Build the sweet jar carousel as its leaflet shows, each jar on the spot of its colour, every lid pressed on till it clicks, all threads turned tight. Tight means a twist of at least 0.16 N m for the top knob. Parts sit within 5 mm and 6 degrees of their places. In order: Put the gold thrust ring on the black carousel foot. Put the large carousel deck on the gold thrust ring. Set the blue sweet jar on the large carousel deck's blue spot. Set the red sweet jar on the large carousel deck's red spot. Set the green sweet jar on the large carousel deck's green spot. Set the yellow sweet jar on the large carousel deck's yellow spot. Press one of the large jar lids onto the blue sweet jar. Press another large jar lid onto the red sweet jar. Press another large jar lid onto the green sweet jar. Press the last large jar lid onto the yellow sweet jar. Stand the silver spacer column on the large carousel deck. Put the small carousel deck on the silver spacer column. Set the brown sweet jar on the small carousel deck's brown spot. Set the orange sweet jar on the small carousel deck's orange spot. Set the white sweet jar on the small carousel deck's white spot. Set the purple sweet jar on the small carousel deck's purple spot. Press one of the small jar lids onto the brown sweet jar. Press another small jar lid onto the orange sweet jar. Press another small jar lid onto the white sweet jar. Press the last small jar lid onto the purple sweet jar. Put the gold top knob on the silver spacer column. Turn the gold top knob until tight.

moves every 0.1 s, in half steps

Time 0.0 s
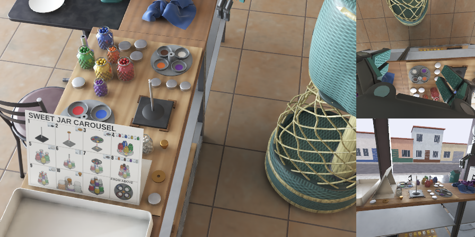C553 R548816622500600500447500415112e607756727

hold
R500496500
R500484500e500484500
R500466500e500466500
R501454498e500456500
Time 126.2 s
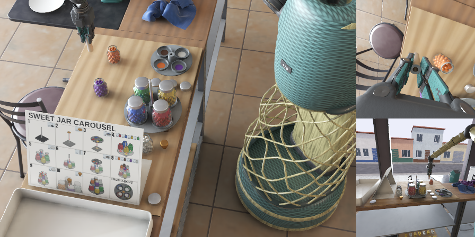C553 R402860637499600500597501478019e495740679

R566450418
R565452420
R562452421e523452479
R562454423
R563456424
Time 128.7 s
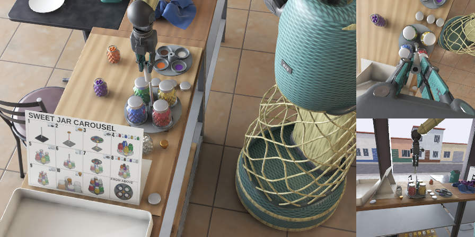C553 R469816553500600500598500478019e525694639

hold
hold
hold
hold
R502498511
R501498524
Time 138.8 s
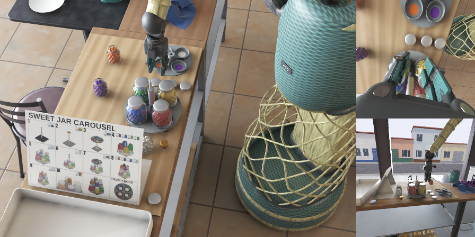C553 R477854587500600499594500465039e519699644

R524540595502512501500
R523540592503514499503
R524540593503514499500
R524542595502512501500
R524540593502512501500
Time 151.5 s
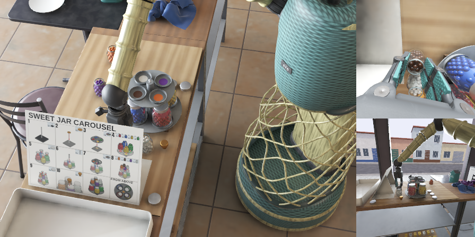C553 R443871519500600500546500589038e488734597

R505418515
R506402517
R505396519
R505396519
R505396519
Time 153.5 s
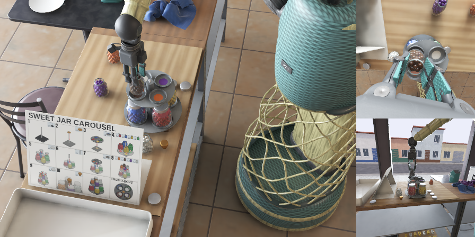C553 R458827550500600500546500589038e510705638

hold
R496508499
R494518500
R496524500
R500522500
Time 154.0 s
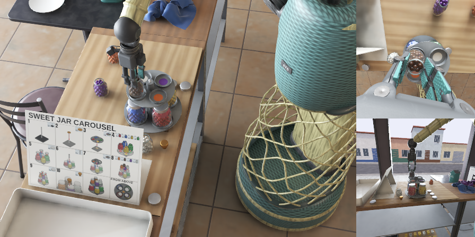C553 R457830550500600500546500589038e509706636

R502518501
R501514498
R501508498
R500502500
hold
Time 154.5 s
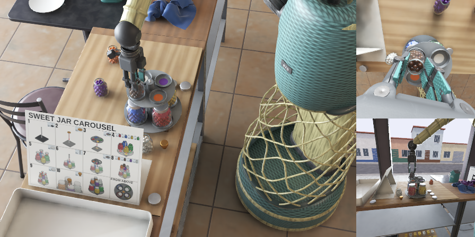C553 R457833550500600500546500589038e508707635

hold
R500502500500500500513
hold
hold
hold
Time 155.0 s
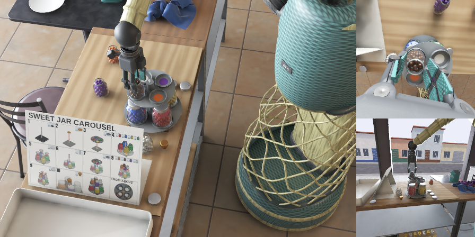C553 R457834550500600500546500589051e507707635

R500484500
R499462504
R491450522
R482456553
R471482577
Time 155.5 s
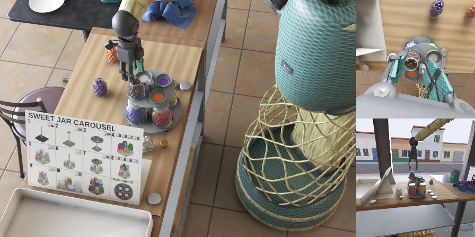C553 R455825556500600500546500589051e511705642

R466516588500500500500
R465538587
R465544585e489528558
R467542586e489530556
R467542586e492530555
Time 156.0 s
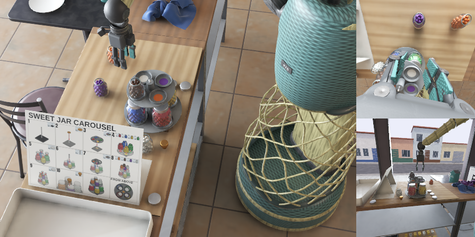C553 R446833579500600500546500589051e509712659

R467542586e493530551
R467542586e494530549
R468542584502500501503e494530549
R467542586
R467542586
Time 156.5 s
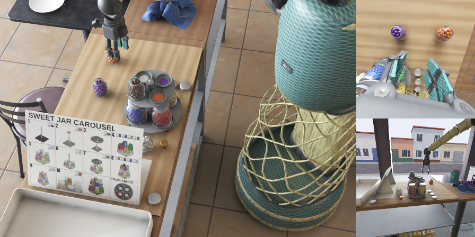C553 R436845603501600500546500589054e507721674

R467542586
R468542584
R468542584e497540546
R470542578
R474542567
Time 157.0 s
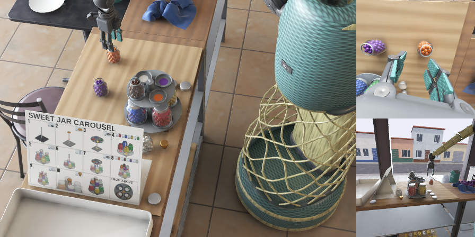C553 R428856626501600500546500589054e506731686

R482538547
R492532521
R498522506
R500512500
hold
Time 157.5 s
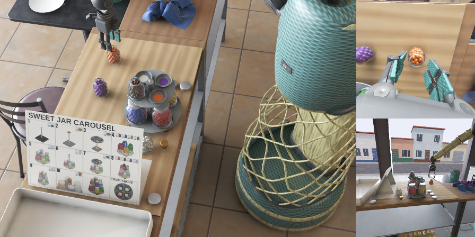C553 R425864632500600500546500589054e504736688

hold
hold
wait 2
R501520503
R503538503
R501544503
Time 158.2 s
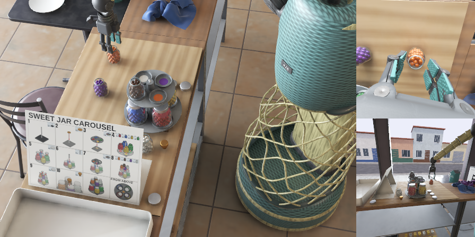C553 R425869633500600500546500589054e503737687

R500534500
R503518499
hold
hold
R500498500499500502469
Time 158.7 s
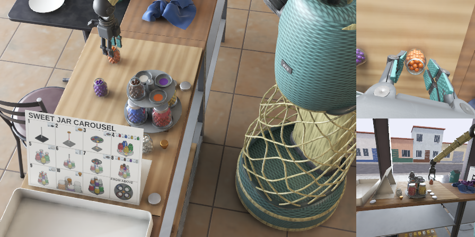C553 R425873633500600500546500589054e501739687

Re502504507
hold
hold
R501494498
R501470496
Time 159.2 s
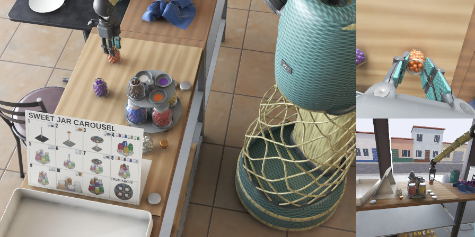C553 R425873633500600500546500589038e501739687

R504440495
R511412487
R521400478e540456507
R533402463e540452501
R545412451e537450493
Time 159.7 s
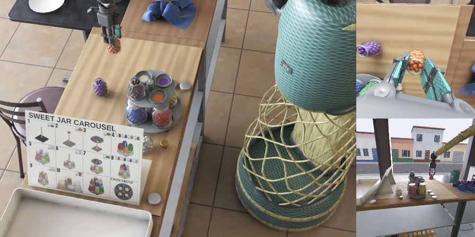C553 R429852629499600500546501589038e511729689

R554426437501500498500e531448482
R561438429e527452474
R565450424e524454471
R569454421e521456467
R565456420e518458464
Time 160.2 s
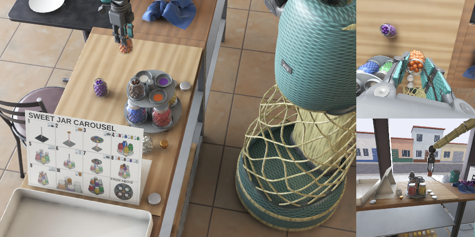C553 R445836610499600500546500589038e518715682

R562458417e517462461
R559458413
R558456411
R552456409
R548458407
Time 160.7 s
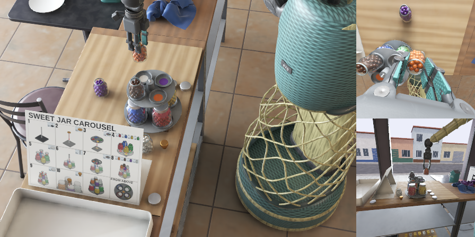C553 R460825587499600501546500589038e523704669

R545458406
R541458404
R538458401e501480441
R536462400
R534482400
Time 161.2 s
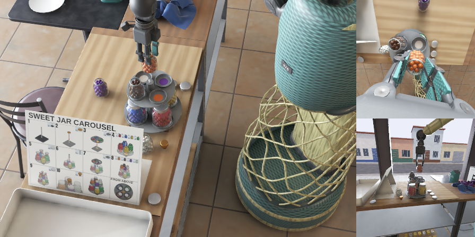C553 R471814562499600501546500589038e524697652

R532504405
R526538426
R515562454
R508560479
R503540493
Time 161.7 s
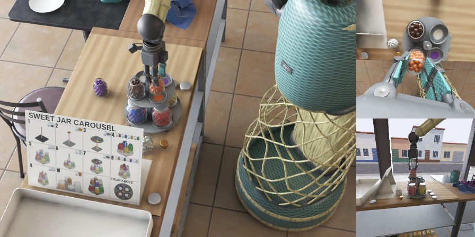C553 R476824546500600501546500589038e520697634

R501520498
R503508499
R500502500
R500500500
hold
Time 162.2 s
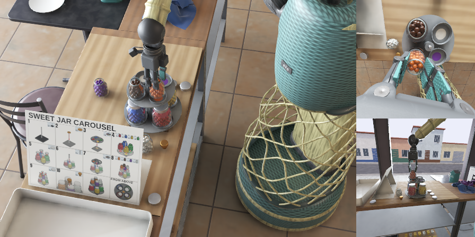C553 R476827545500600500546500589038e519698633

hold
R502512501
R501526503
R499532502
R500526500
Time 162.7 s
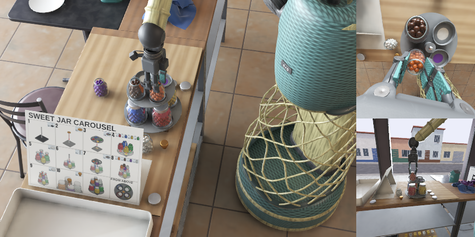C553 R476832546500600500546500589038e517699631

R502514501
R502504501
hold
hold
R500500500500500500513
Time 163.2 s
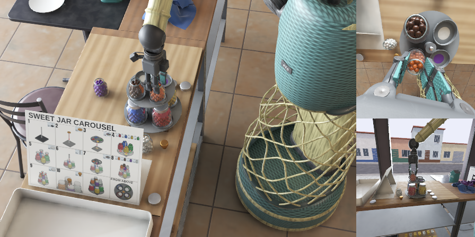C553 R477833546500600500546500589039e516699630

hold
hold
hold
R497488492
R491468479
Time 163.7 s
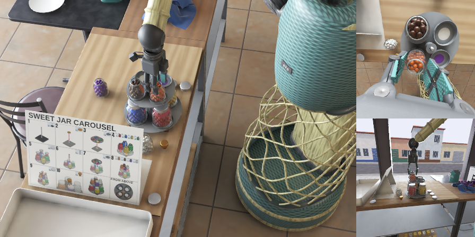C553 R476832545500600500546500589051e516699630

R480462458
R465470429500500500503
R457492411
R454516407
R465546424
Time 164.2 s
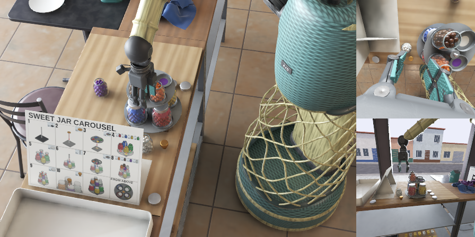C553 R466829525500600501546500589054e511703617

R478576446
R488596465
R492604476
R496600481
R498590484
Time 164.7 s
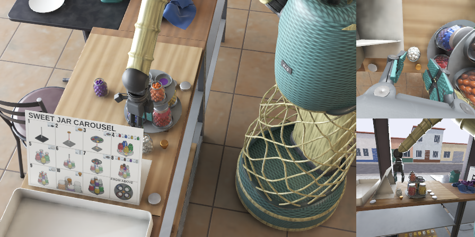C553 R463854516500600500546500589054e502716600

R499572487
R499550491
R500528496
R500514500500500500500
hold
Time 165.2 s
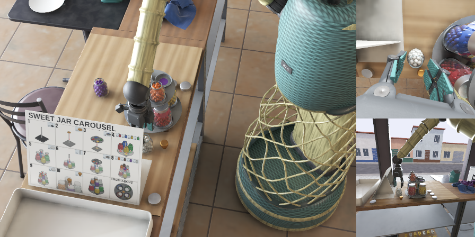C553 R463864515500600500546500589054e498722593

hold
R501500498
hold
hold
hold
R504520501
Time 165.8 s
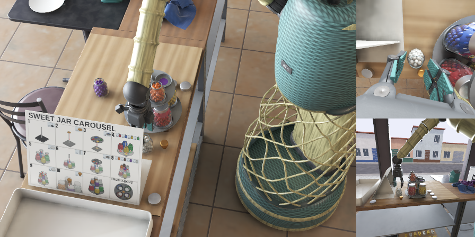C553 R463865514500600500546500589054e498722593

R506538500
R504542500
R501532498
R502518501
R502506501
